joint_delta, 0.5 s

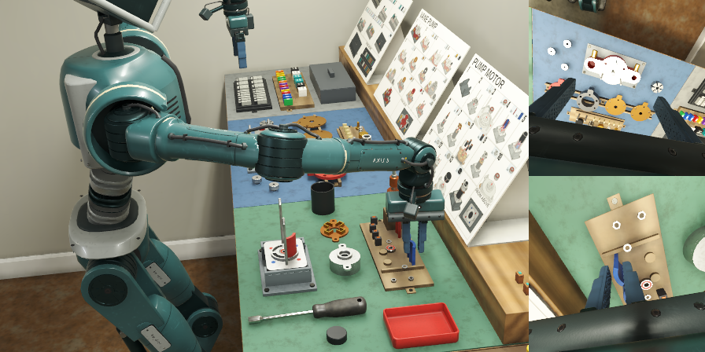R joints 90 37 -109 59 100 -73 -57, 587 -312 56, 0 1 -100, -98 21 0, 18. L joints 0 116 18 120 -59 91 -146, 327 349 302, 0 0 -100, 0 100 0, 110. Torso joints 428. Base. Camera 153 -1460 845, 10 89 -45, 98 -15 -8

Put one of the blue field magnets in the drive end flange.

R500500500500500500500488 B500500500
